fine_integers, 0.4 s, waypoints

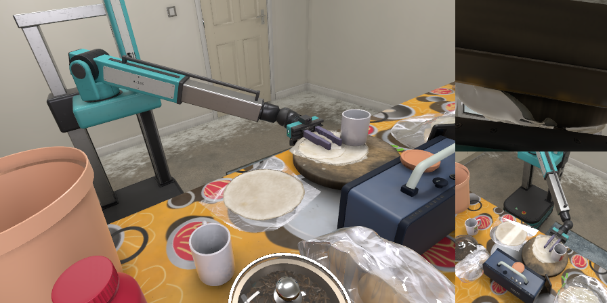R 793 589 798, 100 -8 -1, 8 100 0, 32. Camera 1330 -21 1246, -79 35 -50, 47 87 -12
79339,58901,79807,594,15813,-627,3176

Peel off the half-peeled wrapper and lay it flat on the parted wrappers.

79392,59532,79604,588,15666,-526,2176
